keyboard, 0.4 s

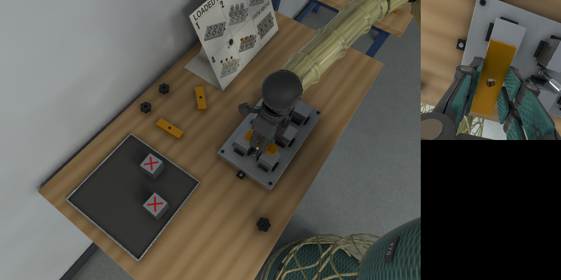R 168 733 391, 0 100 0, 58 0 81, 29. Base. Camera 855, 2 88 47, 100 -2 0

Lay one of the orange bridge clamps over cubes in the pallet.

> d1 f4 w8 e1 x12
